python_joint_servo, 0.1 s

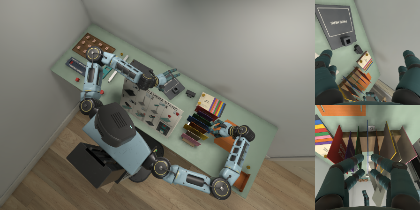R joints 91 75 -96 86 -54 86 2, 451 -343 911, -10 57 -82, -99 -11 5, 12, tips 19 -14 131, 19 14 131, -19 14 131, -19 -14 131. L joints 104 41 -93 127 -121 73 73, 490 41 1009, 66 -23 -71, 67 -24 70, 112, tips 19 76 125, 19 -76 125, -19 -75 125, -19 76 125. Torso joints 628. Base. Camera 96 -219 2009, 22 20 -95, 64 -77 -2
right.servo_j([1.595, 1.311, -1.670, 1.492, -0.947, 1.506, 0.037])
right.gripper.move(0.012)
right.move_thumb(0.019, -0.014, 0.131)
right.move_index(0.019, 0.014, 0.131)
right.move_middle(-0.019, 0.014, 0.131)
right.move_ring(-0.019, -0.014, 0.131)
left.servo_j([1.807, 0.715, -1.621, 2.215, -2.109, 1.266, 1.282])
left.gripper.move(0.112)
left.move_thumb(0.019, 0.076, 0.125)
left.move_index(0.019, -0.076, 0.125)
left.move_middle(-0.019, -0.075, 0.125)
left.move_ring(-0.019, 0.076, 0.125)
torso.move(0.628)
base.move(0.000, 0.000, 0.000)

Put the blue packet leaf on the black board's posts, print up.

right.servo_j([1.540, 1.313, -1.689, 1.514, -0.954, 1.431, 0.010])
right.move_thumb(0.019, -0.014, 0.132)
left.servo_j([1.807, 0.715, -1.621, 2.216, -2.109, 1.266, 1.283])
left.move_thumb(0.019, 0.076, 0.124)
left.move_middle(-0.019, -0.076, 0.125)
